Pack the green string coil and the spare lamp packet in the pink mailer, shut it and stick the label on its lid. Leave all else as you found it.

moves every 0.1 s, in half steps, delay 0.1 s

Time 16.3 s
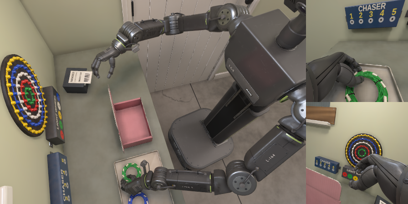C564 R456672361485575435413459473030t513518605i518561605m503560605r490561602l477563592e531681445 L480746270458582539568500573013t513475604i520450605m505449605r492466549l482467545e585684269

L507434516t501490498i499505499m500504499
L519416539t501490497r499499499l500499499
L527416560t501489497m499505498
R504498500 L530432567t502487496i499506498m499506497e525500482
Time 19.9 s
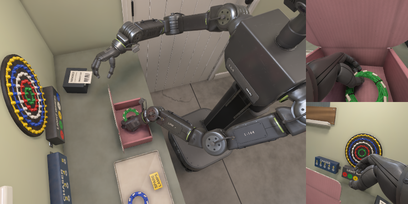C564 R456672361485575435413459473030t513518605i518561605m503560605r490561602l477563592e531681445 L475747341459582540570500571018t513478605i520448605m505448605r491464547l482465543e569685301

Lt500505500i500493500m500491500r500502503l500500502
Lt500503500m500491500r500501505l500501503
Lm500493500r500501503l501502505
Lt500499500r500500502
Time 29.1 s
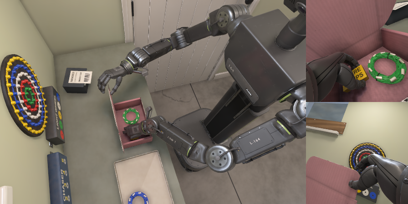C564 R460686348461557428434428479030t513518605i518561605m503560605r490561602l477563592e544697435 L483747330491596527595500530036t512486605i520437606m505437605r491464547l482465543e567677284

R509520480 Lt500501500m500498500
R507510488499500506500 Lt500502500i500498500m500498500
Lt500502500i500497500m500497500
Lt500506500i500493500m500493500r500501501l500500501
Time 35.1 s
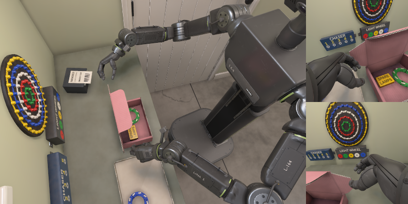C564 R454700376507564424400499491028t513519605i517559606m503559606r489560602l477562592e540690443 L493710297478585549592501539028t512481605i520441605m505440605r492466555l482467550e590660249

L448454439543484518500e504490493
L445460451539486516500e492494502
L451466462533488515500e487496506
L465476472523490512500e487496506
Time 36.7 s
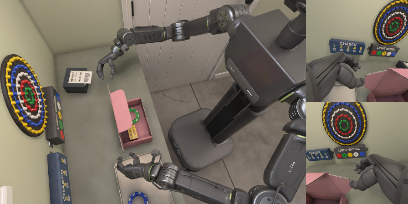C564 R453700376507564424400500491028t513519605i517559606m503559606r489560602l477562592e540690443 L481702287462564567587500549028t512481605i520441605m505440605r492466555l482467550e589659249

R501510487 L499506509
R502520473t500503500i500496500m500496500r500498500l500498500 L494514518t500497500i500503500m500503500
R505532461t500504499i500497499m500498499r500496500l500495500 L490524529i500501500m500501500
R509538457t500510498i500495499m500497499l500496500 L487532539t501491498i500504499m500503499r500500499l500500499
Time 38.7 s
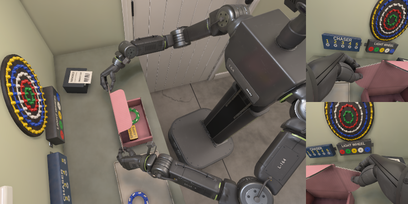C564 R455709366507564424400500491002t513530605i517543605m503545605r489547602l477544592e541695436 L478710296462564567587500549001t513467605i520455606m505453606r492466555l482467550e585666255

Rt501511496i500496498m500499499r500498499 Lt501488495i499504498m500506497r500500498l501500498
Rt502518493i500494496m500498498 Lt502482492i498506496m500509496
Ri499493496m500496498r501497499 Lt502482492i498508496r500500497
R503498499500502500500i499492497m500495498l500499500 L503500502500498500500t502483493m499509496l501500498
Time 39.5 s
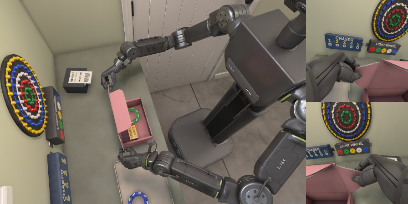C564 R457709366497564424400500503000t512533604i517543605m503545605r490547602l477542592e545697435 L479710297455565562581500559000t512465604i520455605m504454605r492466551l482467546e588673257

R526500495500542500500 L523500516500454500500r500500498l500500498e523570539
R527500493500542500500 L524500521500452500500e517564545
R531500491498538499500 L527500525501452503500e513560549
R536500491498536499500 L528500531501452503500r500499498l500499499e508556553
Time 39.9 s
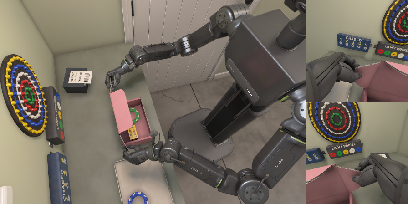C564 R459709366482564426403500523000t512533603i517543605m503545605r490547602l477542592e553704429 L482710299442565549565500576000t512464604i520455605m504453605r492466549l482467544e592683263

R538502487500530500500 L529502533501452503500
R539502486500524500500t502510496i500493497m501496498 L529502538502452501500
R540506487497514501500t500503499i500497499m500499499r500499500 L527504541502454501500
R543510486495506501500t499499500i500499500m500501500r500502501l500501500 L525506545500454500500
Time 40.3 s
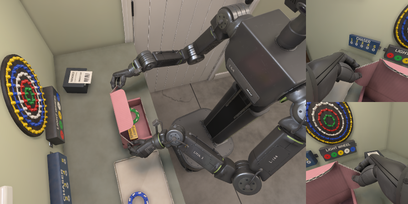C564 R466709365471564429407500538000t513533603i518545606m503545604r490545602l477542592e562708421 L487710304430564530540500592000t512465604i520454605m504454605r492466548l482466544e592691273

R544512484495498501500t499498500i499500500m499502501r500504501l500502500 L523504548500454500500e484544593
R542512483495492501500t499500500i499498499m500501501r500503500l500501500 L519504551501454503500r499499499l500499499e496556628
R542510481495488501500t499500500i500498499m500501500r500502500l500501500 L516508547502458508500e512558637
R543512479495484501500t499499500i500498499m500503500r500503500l500502500 L516512544503462515500e520548628
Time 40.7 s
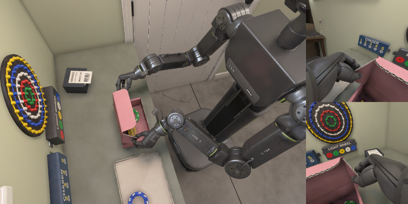C564 R471711363472561426407500536005t512530604i517550607m503546605r490548602l477543592e568709422 L489711309424563514519500598000t513465604i520454605m504455605r491465547l482465543e591700290

R543514479495482501500t500492500i500507499m500509500r500508500l500511500 L516514540503470518500m501507497r500499500e525536608
R540516480495480501500t500496500i500500498m500503500r500502500l500506500 L515514537502476520500e524526589
R537518485495480501500t500492500i500503497m500507500r500506500l500512500 L517518531501484517500e524518565
R536520494495484501500i500498497m500502500r500502500l500506500 L520522526501490514500
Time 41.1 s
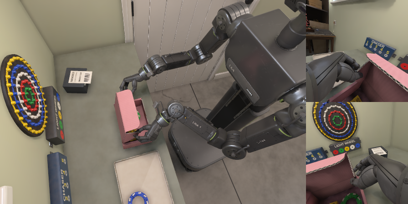C564 R478713360479559422403499526022t513522604i518560606m503553605r490554602l477553592e572708427 L491713315416554502502500600000t515466604i520453605m506455605r491464547l482465543e595705305

R536524503496488500500t500490499i500502496m500508500r500508500l500508500 L523526516501496514500e532514528
R535526507t500493499i500500497m500504500r500504500l500506500 L527532509502500513500t498483493i498511496e542518523
R533530510t500493500i500506499m501509500r500508500l500509500 L528536503502502513500
R532530509t500498501m501505500r500505500 L528538500500506512500
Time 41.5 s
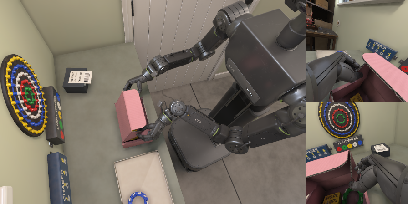C564 R483717361482557420403500522034t512514604i518562603m503559605r490560603l477561592e576707431 L495717316412548500501500600000t514466604i520453605m506455605r491464547l482465543e601707309

R525524508t500494501i500508501m500510500r500509500l500509500 L523538500501506510500
R519518507t500497501i500508501l500507500 L522536499500508507500
Rt500497500i500508501m500505500 L513526501
R506504501i500505501 L509516501
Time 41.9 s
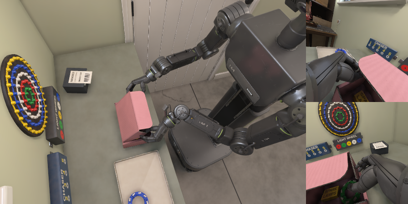C564 R486720363482557420402500522047t512510605i517571604m503569605r490568603l477570592e580707433 L498722315410544503504500600000t514466604i521454605m506455605r491464547l482465543e606709307

Ri500501501
Ri500497501
Ri500496501
Ri501496501
R499494513t500494500i501502501m500506500r500507500l500506499
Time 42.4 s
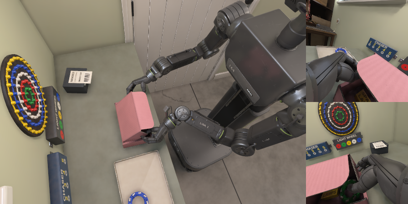C564 R486720363482557420402500522048t512510605i517572605m504569605r490569602l477571592e580707433 L498723315410544503504501600000t514466604i520454605m506455605r491464547l482465543e607709307

R492486537502498501500t500489500i501509500m500511500r500512500l500510497
R486470552507490500500i500510500
R481452556515480497500i500506500 Li498508497m498508495
R479440543522470494500
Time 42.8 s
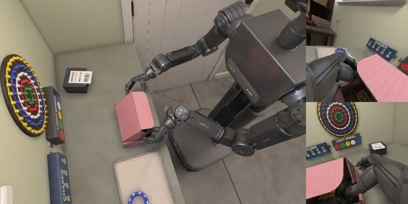C564 R484717370486560421402500518068t512500605i518581606m503579605r490580603l478578590e575703442 L498723315410543504504500600000t514466604i520454605m506455605r491464547l482465543e606709307

R480434526527464493500m500501500l499503499
R489436496529462494500
R495442465529460494500
R505454433529460494500
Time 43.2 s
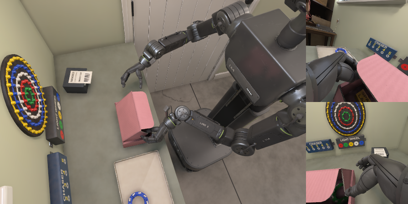C564 R482708372501570429400502500069t512499604i518580606m503580605r490581603l477580590e558693452 L498723316410544503504501600000t513466604i521454605m505455605r491464547l482465543e607709307

R514466401529462494500
R521476378529464494500
R524480361526466495500e394496400
R527492365524470495500e399482408 Lm500507497
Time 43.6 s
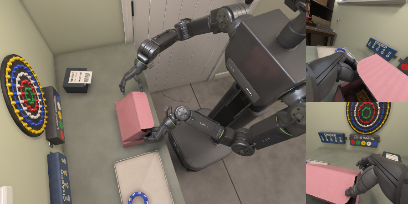C564 R485703356518581443402507479069t512499604i518580606m503580605r490581603l477581589e540691442 L498723316410544503504501600000t513466604i521454605m505455605r491464547l482465543e607709307

R527508379521474496500e412470425
R522526411515480497500e440474448 Lt499491497i499504499m500503499
R516538449e472490472 Lt500499500i500500501m499500500
R510538478 Lt500501500i500499500m500499500
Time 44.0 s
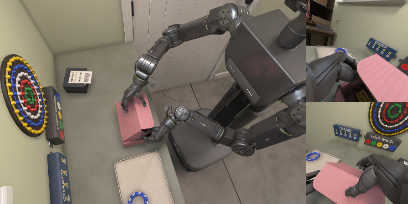C564 R489706339527586456406512467069t512499604i518580606m503580605r490581603l477581589e529687431 L498723316410544504504500600000t513466605i521454605m506455605r491464547l482465543e607709307

R507526492 Lt500501500i500498500m500498500
L506496501t500502499i500498499m500498499
L517490503t500503499i500497499m500497499
L534482501500502500500t499507500i500493500m500493500r500500501l500501503
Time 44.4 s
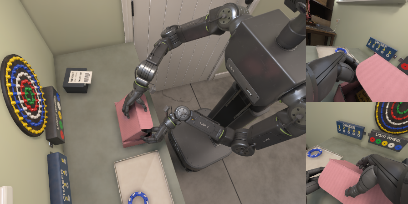C564 R489710337527586457407513466069t512498604i518580606m503580605r490581603l477581589e530688431 L498723316410544504505500600004t514468605i521451605m505453605r491464547l482465543e607709307

L550474497500506500500i499494500m500494501r500502505
R503502499498500503500i500497500m500497500r500496500l500497501 L552474482500516500500t499506500m500495501r500501504l501501505
R504506500496500511500 L543478463501530498500t500504500i499498500m500497500
R504510500493500519500m500495500l500497501 L532484449499540497500t500505500i500497500m500496500r500502503l500500502e550484392
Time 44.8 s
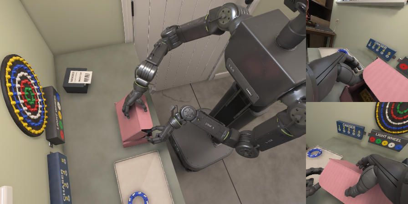C564 R490710337526586456407511465067t513498604i518578606m504578605r490578602l477578590e530689432 L506719314411545511512500599017t513475604i520445605m505446605r491465551l482466547e615710301

R503510499492500525500i500497500r500497500l500498501 L526486441499544497500r500502503l500500501e543470377
R503512499490500529500m500495500r500501500l500496501 L521486445499544497500t500503500i500497500m500497500r500501503l500500501
R503514499488500532500i500497500m500496500 L517486452499538497500t500502500m500498500l500500501
R503514502488500537500i500497500m500495500l500495501 L513490466499528497500l500500501
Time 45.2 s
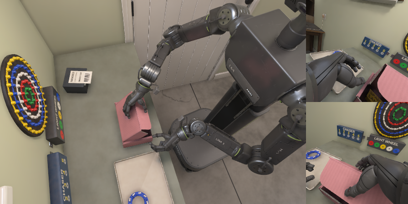C564 R489712337515587452406497465064t513498604i518575606m504574605r490577602l477575591e535691435 L509718307416546529533500594024t513479605i520442605m505442605r492467554l482466548e622705282

R505516503487500539500m499500500l500497500 Lr500499501
R507518504487500539500i500497500m500501500l500496500 L505496491
R511520504486500536500i500497500
R514524504486500536500
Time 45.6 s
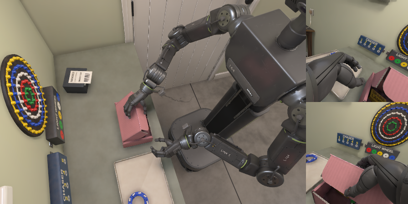C564 R489714337497584446409475466062t513498604i518572606m503573605r490578602l477571592e543695438 L511717304420547537542500591026t513480605i520441605m505441605r492466555l482466549e624702277

R519526504488500537500t499501500i500497500l499500500
R519528504489502535500i500497500
R519526504489500531500i500497500
R514522504491500523500t499508501i500499500m500498500l500499500
